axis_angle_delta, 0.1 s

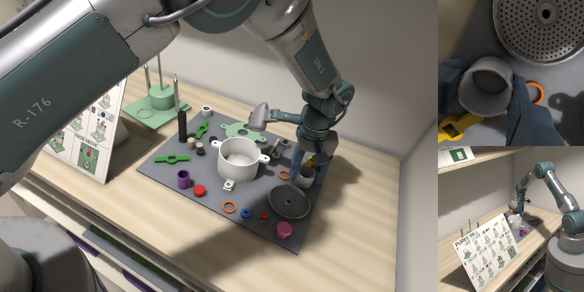R 629 -272 34, 0 0 -100, -34 94 0, 48. Base. Camera 113 -322 546, 64 36 -68, 54 -84 6

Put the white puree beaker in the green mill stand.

position: 0.0 0.0 0.6; rotation: -0.73 -0.68 0.06 0.1; gripper: 4.6
base: 0.0 0.0 0.0
